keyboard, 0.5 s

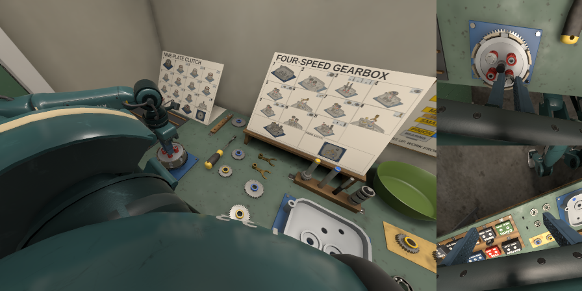R 438 136 -279, 0 100 0, -72 0 69, 110. L -181 388 354, 0 100 0, 76 0 -65, 16. Base. Head 44 46. Camera 488, 0 72 69, 100 0 0

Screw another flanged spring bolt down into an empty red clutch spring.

L> q59
